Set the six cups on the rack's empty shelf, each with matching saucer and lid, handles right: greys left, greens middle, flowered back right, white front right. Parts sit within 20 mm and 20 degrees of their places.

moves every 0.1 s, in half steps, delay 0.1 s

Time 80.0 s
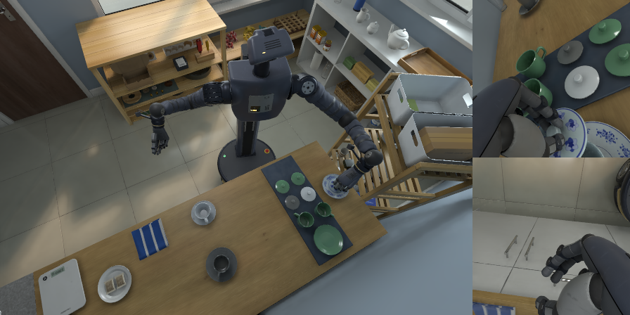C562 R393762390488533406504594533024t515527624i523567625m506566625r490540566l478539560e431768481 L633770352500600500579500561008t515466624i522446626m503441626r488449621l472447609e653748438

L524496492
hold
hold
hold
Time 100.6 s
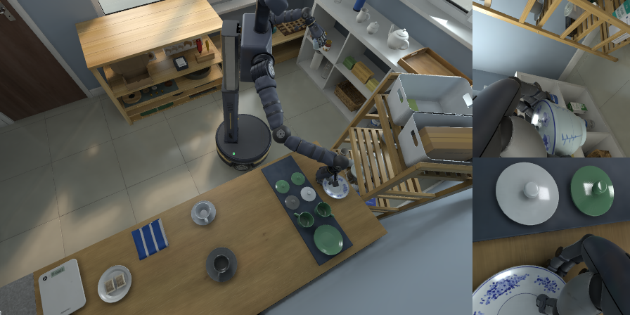C562 R627794362551585485418553523017t515530624i524562625m506562625r490540566l478539560e558740407 L647771628544589515453508588064t515492624i521414625m504411626r488410622l473416609e544752661

Rt500504500i500494500m500495500
Rt500504500i500494500m500495500
Rt500504500i500494500m500495500
Rt500504500i499494499m500494500
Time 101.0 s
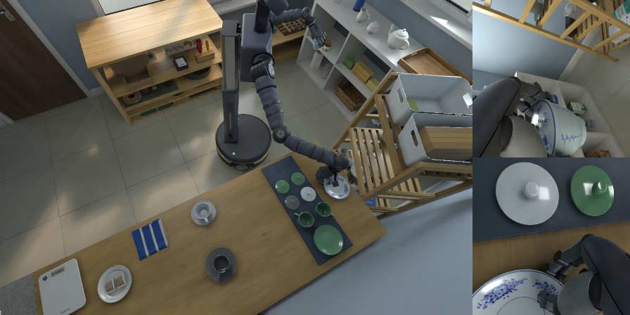C562 R627794362551585485418553523006t515535624i524556626m506556626r490540566l478539560e558740407 L647771628544589515453508588064t515492624i521414625m504411626r488410622l473416609e544752661

Rt500504500i499499499
Rt501507498i499495498m499497498l500500499
Rt502516494i498492497m499494496r500500497l500500497
Rt502522490i497488495m499491493l501500497
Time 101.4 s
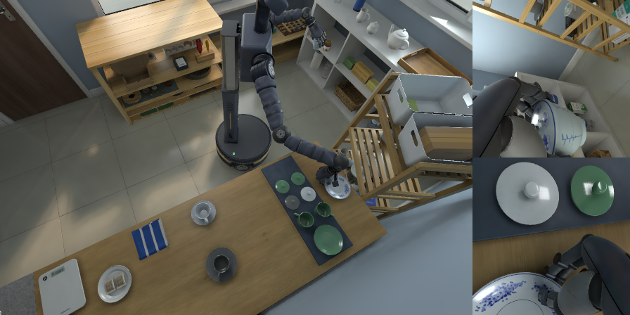C562 R627794362551585485418553523001t515537625i524553626m506553626r490540565l478539559e558740407 L647771628544589515453508588064t515492624i521414625m504411626r488410622l473416609e544752661

Rr500500497
Rt502521491i497487495m499490494r500500497l501501498
Rm499490495l501501498
Rr500500497l500500498
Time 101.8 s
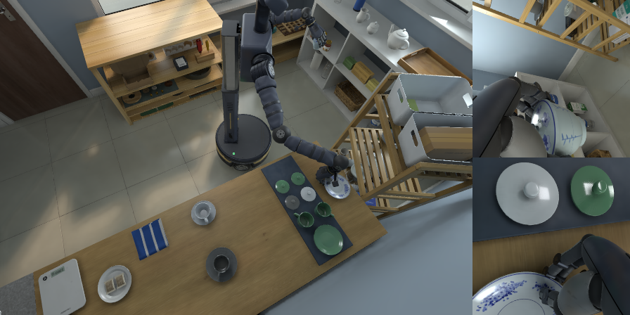C562 R627794362551585485419553523000t515539624i525552625m506552624r490540561l479540556e558740407 L647771628544589515453508588064t515492624i521414625m504411626r488410622l473416609e544752661

Rr500500497l500500498
hold
R503502501r500501498l500501498
hold
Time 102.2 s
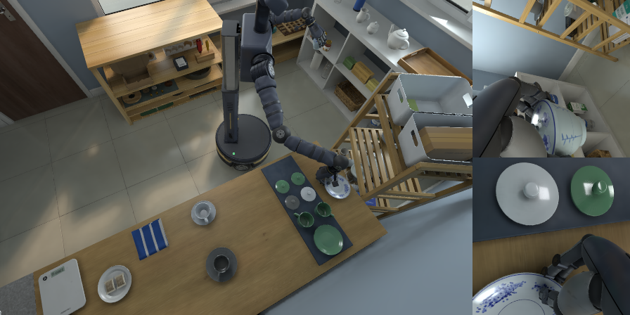C562 R627794362551585485419553523000t515539624i526551626m506552625r490540558l479540553e558740407 L647771628544589515453508588064t515492624i521414625m504411626r488410622l473416609e544752661

hold
R501502502t503521491r499501499l500501499
hold
hold
R497494499499500494500i495488495r500501499l500500499
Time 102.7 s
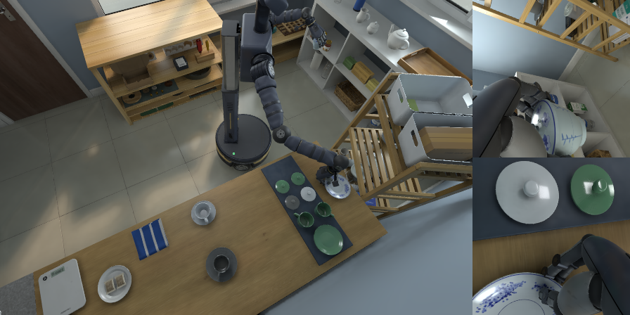C562 R628794363551585485419553523000t515538624i526551626m506552625r490542557l478542552e558740407 L647771628544589515453508588064t515492624i521414625m504411626r488410622l473416609e544752661

R497482499497500488500
R493470497495500480500 Li498512500m501507499r502503500
R492462498493500474500
R493456500492500468500e425494485
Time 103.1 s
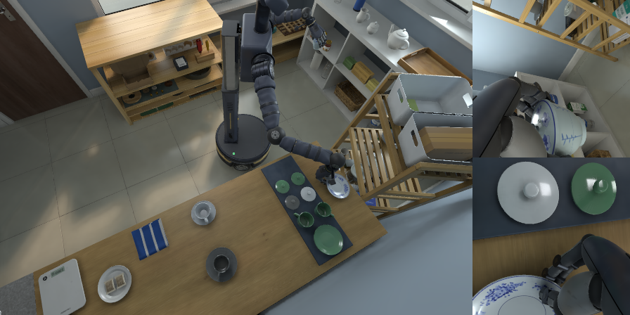C562 R627789362561577482426563522000t515539624i524550625m506551624r490542556l478542551e551740405 L647771628544589515453508588064t515492624i521414625m504411626r488410622l473416609e544752661

R495456503491500466500
R497458502491500466500
R497460502491500466500t504523491i497491496m499492497
R488464503490502469500
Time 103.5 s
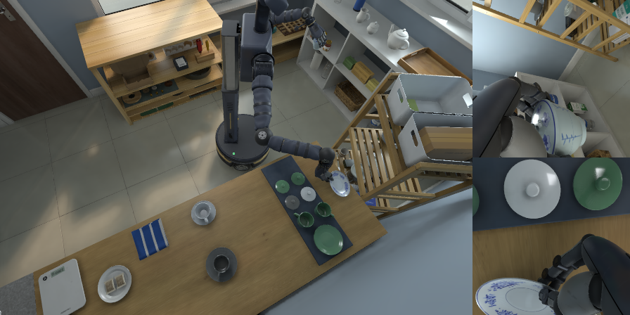C562 R627779362578558477444582516000t515538624i524549625m506551624r490542556l478542551e535739402 L647771628544589515453508588064t515492624i521414625m504411626r489410622l473416609e544751661

R473466502490506473500
R445472506493516481500
R419478510495524489500
R406480511496526493500
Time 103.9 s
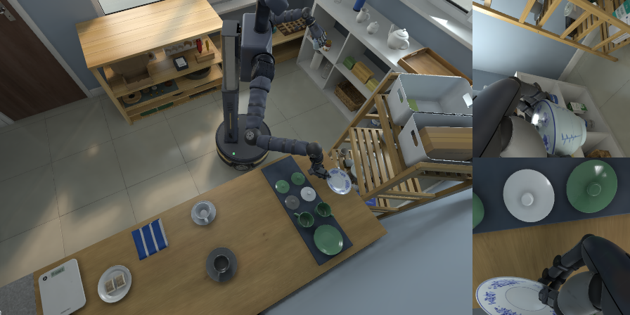C562 R618772363584542467461591515000t515538624i523550625m506550624r490542556l478542551e522747407 L647771627544589515453508588064t515492624i521414625m504411626r489410622l473416609e544751661

R401480512497528495500
R400482513497530495500
R401484512497530495500
R401484512498530497500
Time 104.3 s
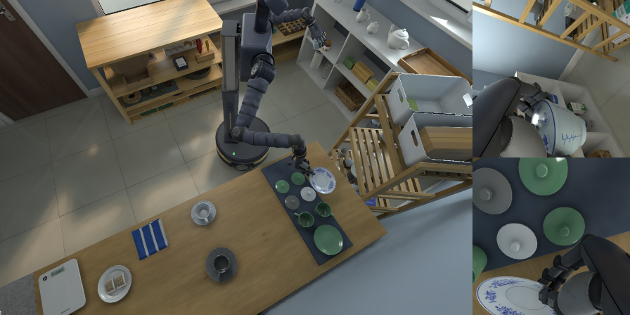C562 R596768365577538449468593520000t515538624i523550625m506550624r490543556l478542551e506755417 L647771627544589515453508588064t515492624i521414625m504411626r489410622l473416609e544751661

R401482512498530497500
R404484512498528497500t504524489m500493496e458528557 L498500501
R409486512498528497500
R426488510498524497500
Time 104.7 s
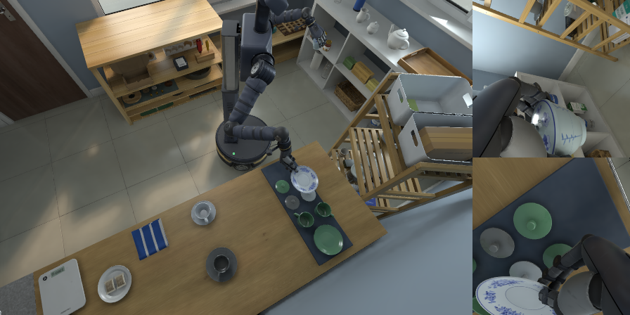C562 R571763368563534430477594525000t515538624i523550625m507551624r490543556l478542551e492762432 L647771628544589515453508588064t515492624i521414625m504411626r489410622l473416609e544751661

R448492507498516497500 L500498500t501478498m500507499r500503500
R473496502499508498500
hold
R500500500
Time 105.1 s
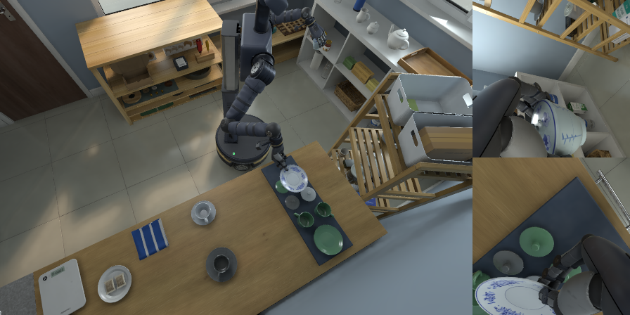C562 R564762368558533426480594526000t515538624i523550625m507551624r490543556l478542551e489763436 L647771628544589515453508588064t516492624i520414625m504411625r488410622l473416609e544751661

R500500500500502500500
R498500501 L500498500
hold
hold
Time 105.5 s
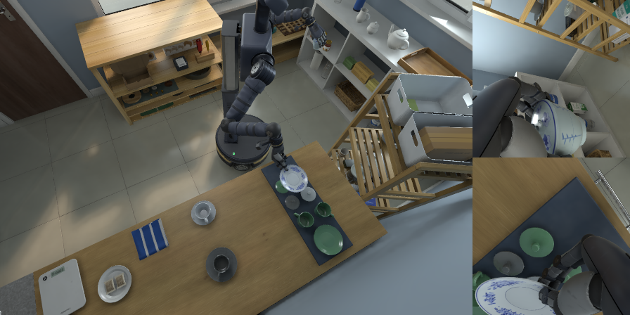C562 R564762368557533425480594526000t515538624i523550625m507551624r490543556l478542551e489763436 L647771628544589515453508588064t516492624i520414625m504411625r488410622l473416609e544751661

hold
hold
B502500501
B504500501
Ri498492497 B505500500
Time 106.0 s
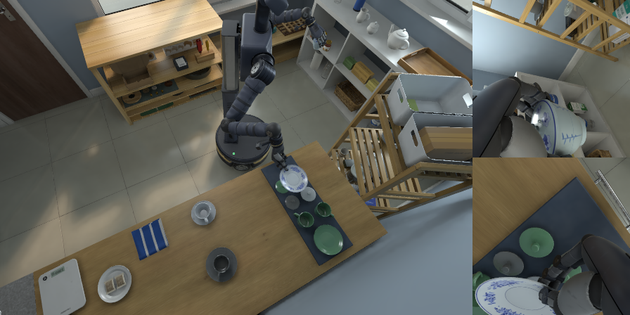C562 R564762368557533425480594526000t515538624i523550625m507551624r490543556l478542551e490763436 L647771628544589515453508588064t516492624i520414625m504411625r488410622l473416609e544751661

B506500500
Lt499478498i500513499 B507500500
B508500500
B509500500
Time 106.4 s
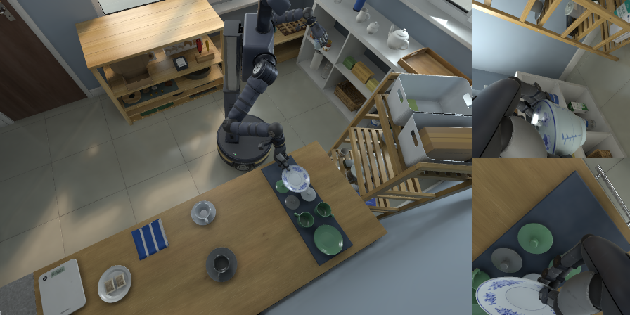C562 R567762368557533425480594526000t515538624i524550625m507551624r490543556l478542551e493763436 L650771628544589515453508588064t516492624i521414625m504411625r488410622l473416609e548751661

L500500500 B510500500
B510500500
B510500500
B510500500
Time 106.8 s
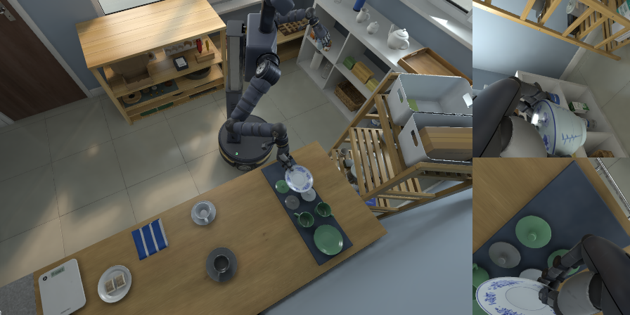C562 R571762368557533425480594526000t515538624i524550625m507551624r490543556l478542551e497763436 L654771627544589515453508588064t516492624i521414625m504411625r488410622l473416609e551751661

B510500500
B509500500
B509500500
B509500500
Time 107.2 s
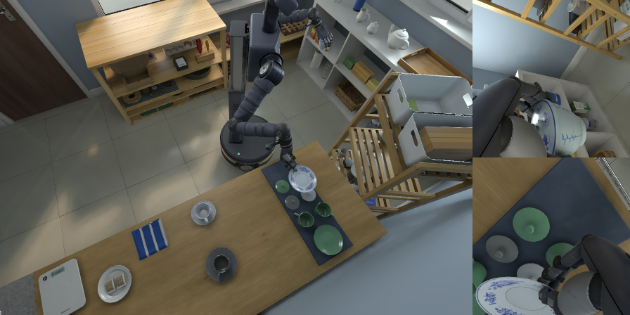C562 R575762368557533425480594526000t515538624i524550625m507551624r490543556l478542551e501763435 L659771627544589515453508588064t515492624i521414625m504411625r488410622l473416609e555751660

B508500500
B506500500
B505500500
B504500500
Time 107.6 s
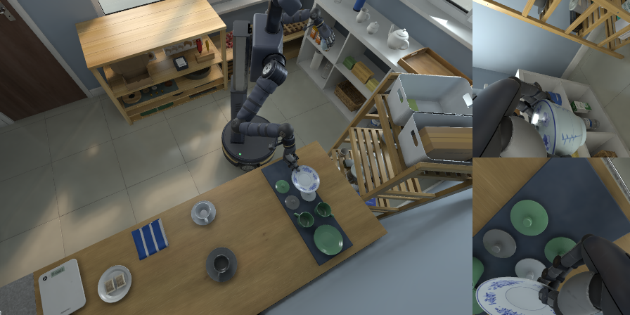C562 R579762368557533425480594526000t515538624i524550625m507551624r490543556l478542551e504763435 L662771627544589515453508588064t515492624i521414625m504411625r488410622l473416609e559751660

hold
B501500500
hold
B502500500
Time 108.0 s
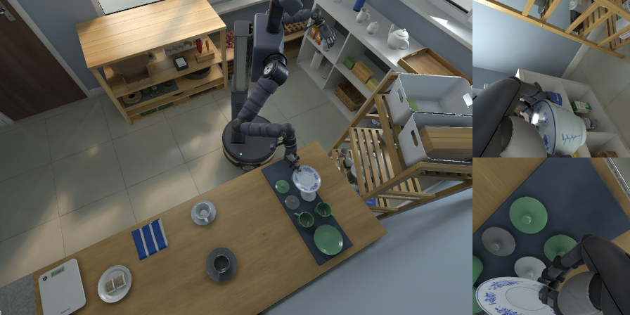C562 R580762368557533425480594526000t515538624i524550625m507551624r490543556l478542551e506763435 L663771627544589515453508588064t515492624i521414625m504411625r488410622l473416609e560751660

B503500500
B505500500
B506500500
Rt504524489m498493497 B507500500
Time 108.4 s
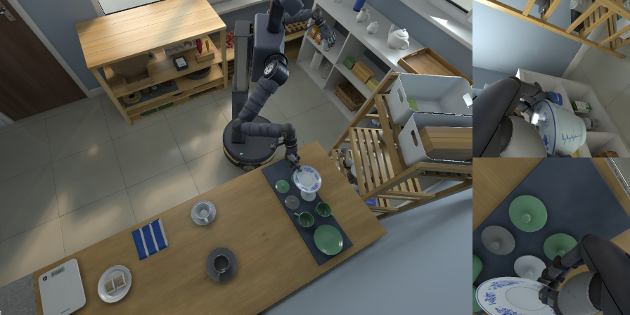C562 R582762368557533425480594526000t515538624i524550625m507551624r490543556l478542551e508763435 L665771627544589515453508588064t515492624i521414625m504411625r488410622l473416609e562751660

B508500500
B509500500
B510500500
B510500500
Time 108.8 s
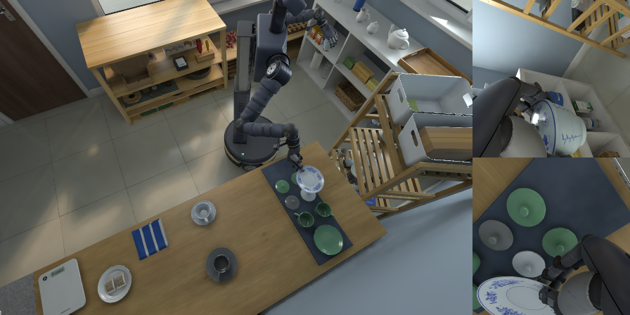C562 R585762368557533425480594526000t515538624i524550625m506551624r490543556l478542551e511763435 L668771627544589515453508588064t515492624i521414625m504411625r488410622l473416609e566751660

B510500500
B510500500
B510500500
B509500500
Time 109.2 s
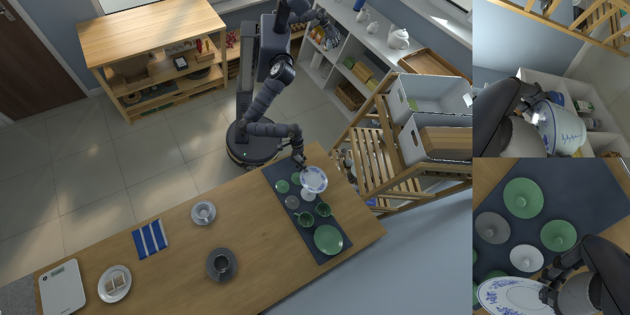C562 R589762367557533425480594526000t515538624i524550625m506551624r490543556l478542551e515763435 L672771627544589515453508588064t515492624i521414625m504411625r488410622l473416609e569751660

B508500500
Rm500494498 B507500500
B507500500
B506500500
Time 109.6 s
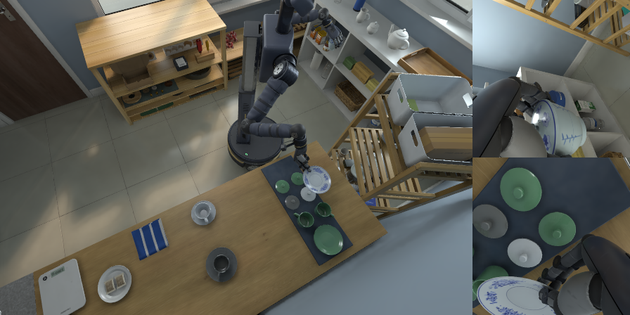C562 R593762367557533425480594526000t515538624i524550625m506551625r490543556l478542551e519763435 L676771627544589515453508588064t515492624i521414625m504411625r488410622l473416609e574751660

B504500500
hold
hold
B501500500
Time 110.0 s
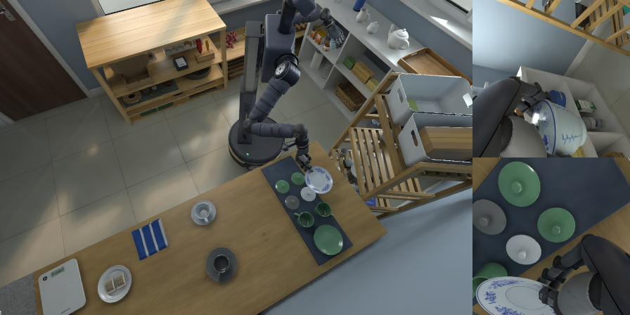C562 R595762367557533425480594526000t515538624i524550626m506551625r490543556l478542551e520763435 L678771626544589515453508588064t515492624i521414625m504411625r488410622l473416609e575751660

B502500500
B504500500
B505500500
B506500500
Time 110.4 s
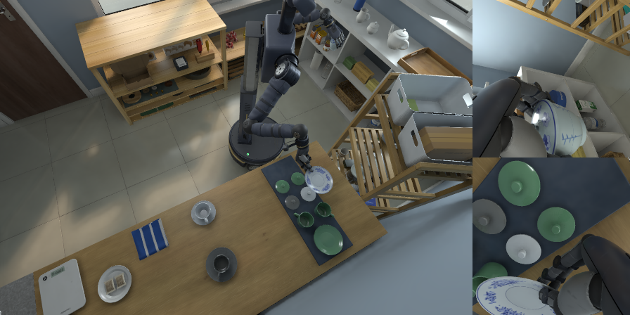C562 R596762367557533425480594526000t515538624i524550626m506552625r490543556l478542551e521763435 L679771626544589515453508588064t515492624i521414625m504411625r488410622l473416609e576751660

B507500500
B509500500
B509500500
B510500500
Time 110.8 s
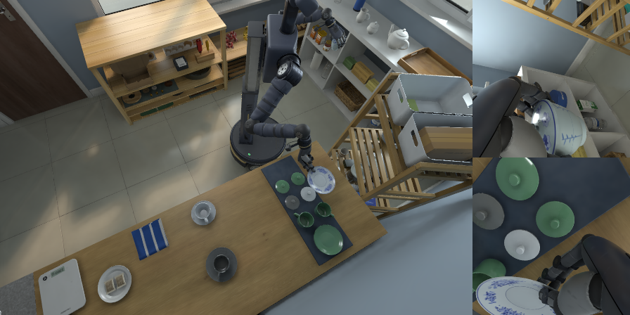C562 R599762367557533425480594526000t515538624i524550626m506552625r490543556l478542551e525763435 L682771626544589515453508588064t515492624i521414625m504411625r488410622l473416609e580751659

B510500500
Lt498478497i498512499m501507499r501504500 B510500500
B510500500
B510500500
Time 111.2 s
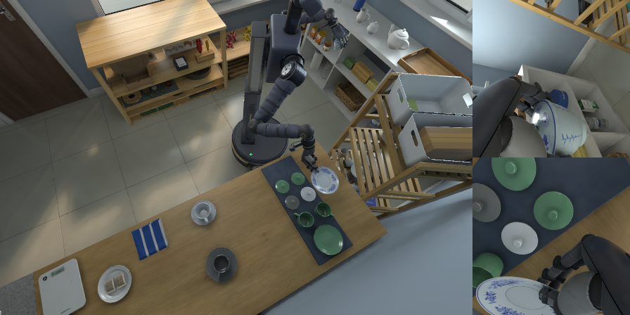C562 R603762367557533425480594526000t515538624i524550626m506552625r490543556l478542551e529763434 L686771626544589515453508588064t515492624i521414625m504411625r488410622l473416609e583751659

B509500500
B508500500
B507500500
Lt501478498i499512500 B507500500
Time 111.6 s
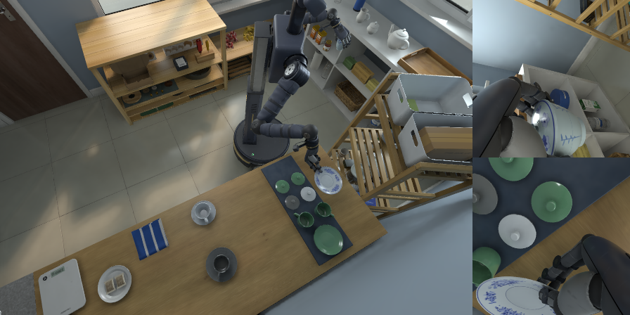C562 R608762367557533425480594526000t515538624i524550626m506552625r490543556l478542551e534763434 L691771626544589515453508588064t514492624i521414625m504411625r488410622l473416609e588751659

B506500500
B504500500
hold
hold
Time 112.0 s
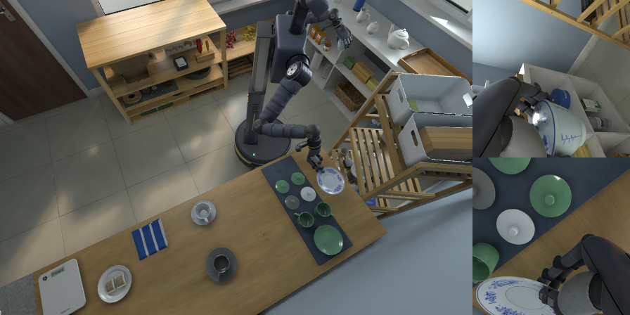C562 R610762367557533425480594526000t515538624i524550626m506552625r490543556l478542551e535763434 L693771626544589515453508588064t515492624i521414625m504411625r488410622l473416609e590751659

B501500500
B502500500
B504500500
B505500500
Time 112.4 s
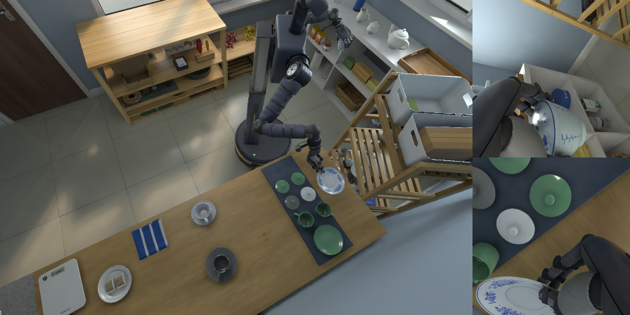C562 R610762367557533425480594526000t515538624i524550626m506552625r490543556l478542551e536763434 L693771626544589515453508588064t515492624i521414625m504411625r488410622l473416609e590751659

B506500500
B507500500
B508500500
B509500500
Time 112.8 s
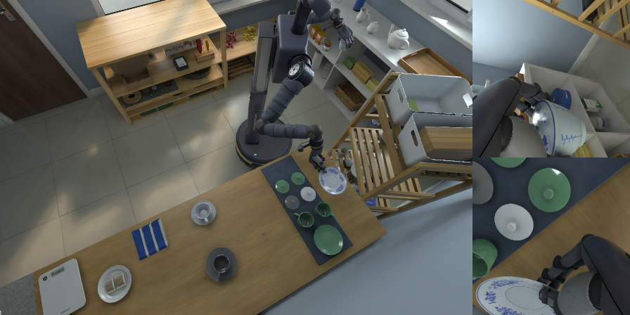C562 R613762367557533425480594526000t515538624i524550626m506552625r490543556l478542551e539763434 L696771626544589515453508588064t515492624i521414625m504411625r488410622l473416609e593751659

B509500500
B510500500
B510500500
B510500500
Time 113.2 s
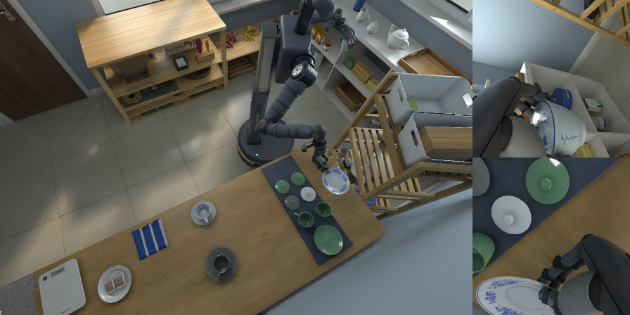C562 R618762366557533425480594526000t515538624i524550626m506552625r490543556l478542551e544763434 L701771626544589515453508588064t515492624i521414625m504411625r488410622l473416609e598751659

B510500500
B510500500
B509500500
Lt502478498m499507499 B508500500
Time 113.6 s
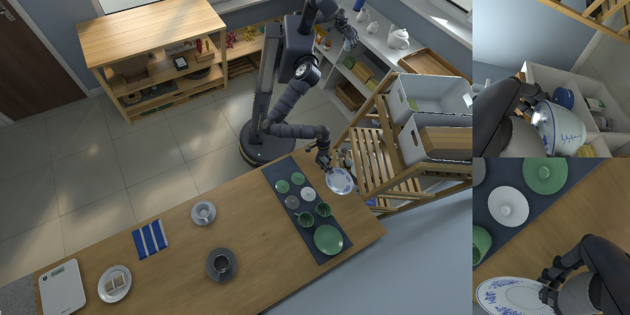C562 R622762366557533425480594526000t515538624i524550626m506552625r490543556l478542551e548763434 L705771625544589515453508588064t515492624i521414626m504411625r488410622l473416609e603751659

B507500500
B506500500
B505500500
hold
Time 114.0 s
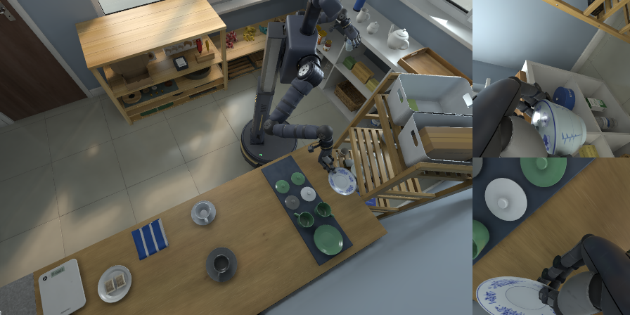C562 R625762366557533425480594526000t515538624i524550626m506552625r490543556l478542551e551763434 L708771625544589515453508588064t517492624i520414626m503411625r488411622l473416609e605751658

Lt499478498i500512499 B502500500
hold
B501500500
B503500500
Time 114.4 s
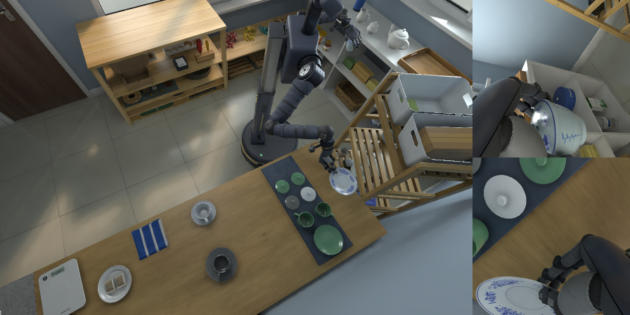C562 R626762366557533425480594526000t515538624i524550626m506552625r490543556l478542551e551763434 L709771625544589515453508588064t516492624i521414625m503411625r488411622l473416609e606751658

B505500500
Lt498478498 B507500500
B508500500
B509500500
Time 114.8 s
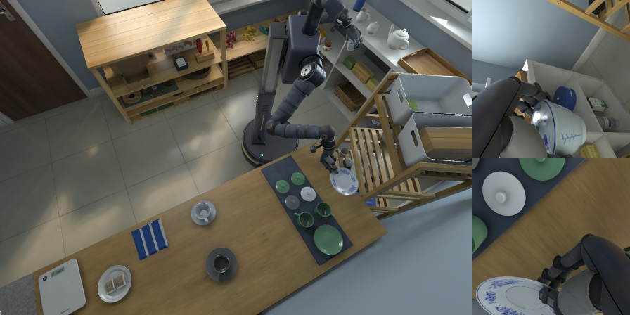C562 R628762366557533425480594526000t515538624i524550626m506552625r490543556l478542551e553763434 L711771625544589515453508588064t516492624i521414625m503411625r488411622l473416609e608751658

B510500500
B510500500
B509500500
B508500500
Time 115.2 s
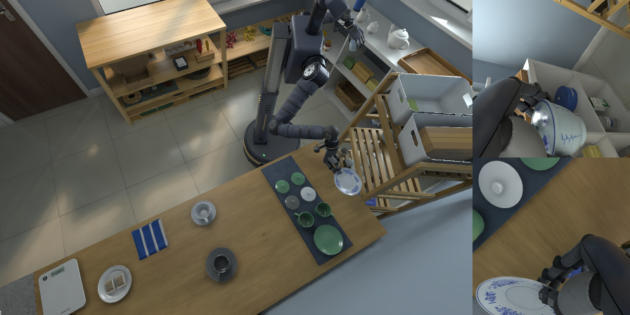C562 R632762366557533425480594526000t515538624i524550626m506552625r490543556l478542551e558763433 L715771625544589515453508588064t515492624i521414625m503411625r488411622l473416609e612751658

B507500500
B506500500
B504500500
hold
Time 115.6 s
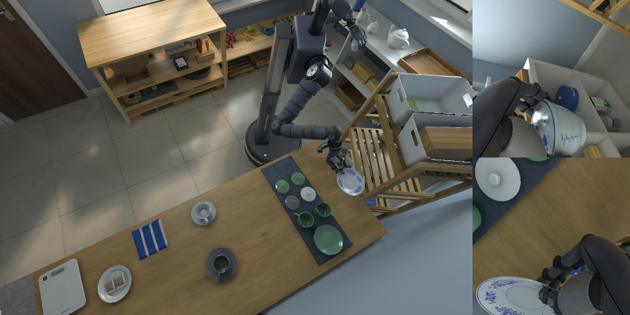C562 R635762366557533425480594526000t515538624i524550626m506552625r490543556l478542551e561763433 L718771625544589515453508588064t515492624i521414625m503411625r488411622l473416609e615751658

hold
hold
R510506505499492498500
R523516511498482497500
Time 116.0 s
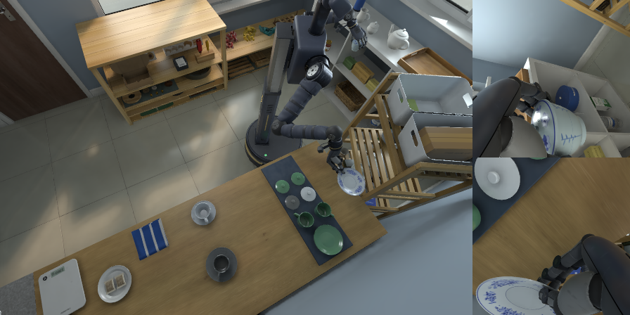C562 R635762366557533425480594526000t515538624i524550626m506552625r490543556l478542551e561763433 L719771625544589515453508588064t515492624i521414625m503411625r488411622l473416609e616751658

R536526516498474497500
R543534520497466495500
R546542525494464494500t504525489i497492497 Lm501507500
R546550528495464496500
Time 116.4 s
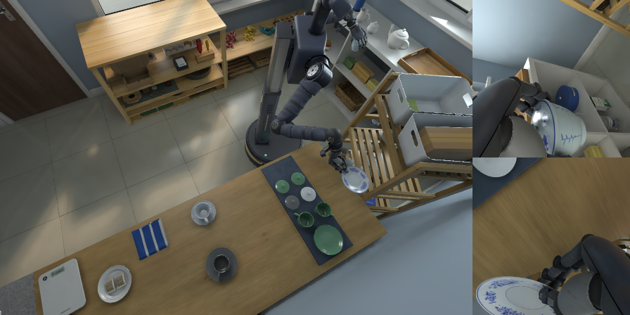C562 R644767369571530437478595521000t515538624i524550626m506552625r490543556l478542551e561765436 L719771625544589515453508588064t515492624i521414625m503411625r488411622l473416609e616751658

R546562528497466495500
R542570526497470495500
R530564519498478497500
R519550512499488498500
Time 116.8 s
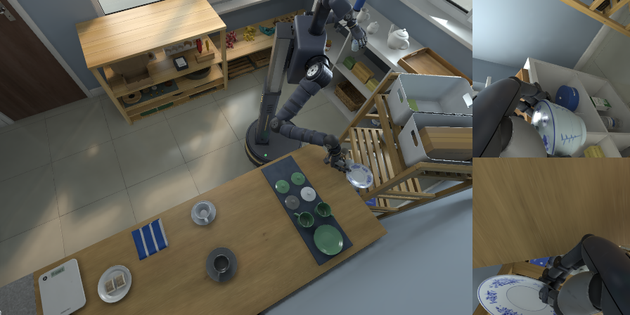C562 R654781376586526456477597512000t515539624i523551626m506552625r490543556l478542551e560768441 L719771625544589515453508588064t515492624i521414625m504411626r488411622l473416609e616751658

R508528505
R501506502
hold
hold
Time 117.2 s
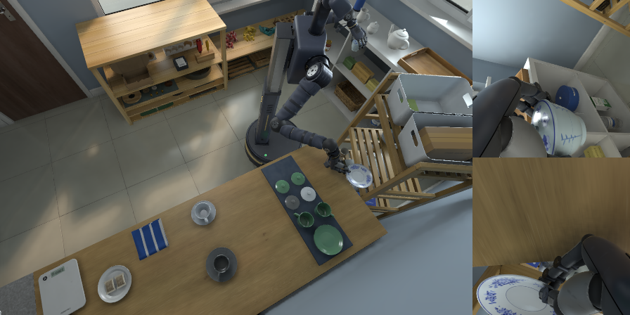C562 R657788378588525461477597510000t515539624i523551626m506552625r490543556l478542551e561769442 L719771625544589515453508588064t515492624i521414625m504411626r488411622l473416609e616751658

hold
hold
R499498498
R499496498
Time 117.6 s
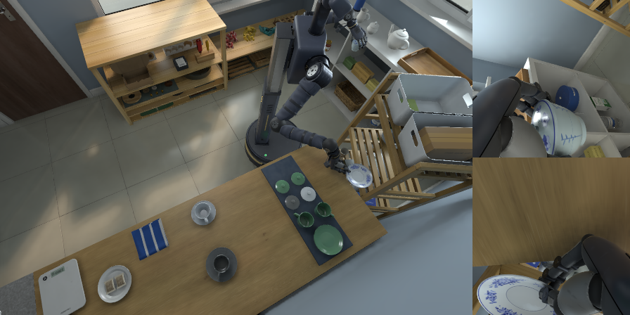C562 R657788378588525461477597510000t515539624i523551626m506552625r490543556l478542551e561769442 L719771625544589515453508588064t515492624i521414625m504411626r488411622l473416609e616751658

hold
hold
hold
R521500499
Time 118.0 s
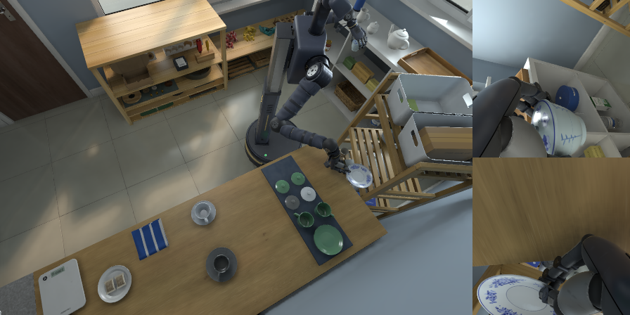C562 R657787378588525461477597510000t515539624i523551626m506552625r490543556l478542551e561769442 L719771625544589515453508588064t515492624i521414625m504411626r488411622l473416609e616751658

R547500499
R576502498
R594506496500498500500
R597512497
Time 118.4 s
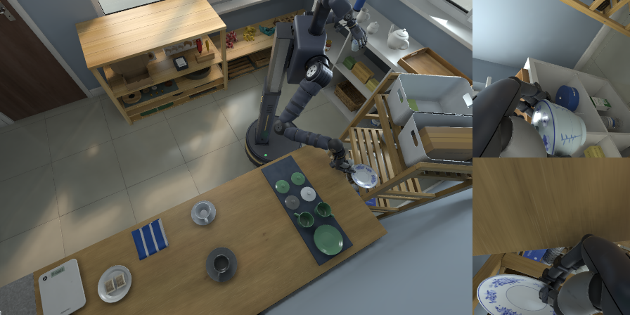C562 R670788377589525461477597510000t515539624i523552626m506552625r490543556l478542551e572771434 L719771625544589515453508588064t515492624i521414625m504411626r488411622l473416609e616751658

R589522496
R582534496
R581540497e570516492
R581538497e573516497
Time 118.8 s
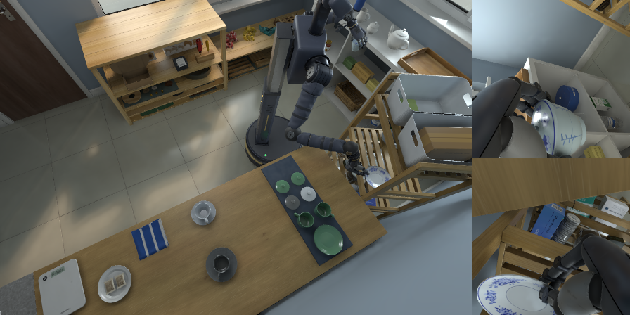C562 R687793376589526461476597510000t515539624i523552626m506552625r490543556l478542551e584773430 L719771625544589515453508588064t515492624i521414625m504411626r488411622l473416609e616751658

R580532495
R581520494t503524489i498490496
R582506496
R582500496
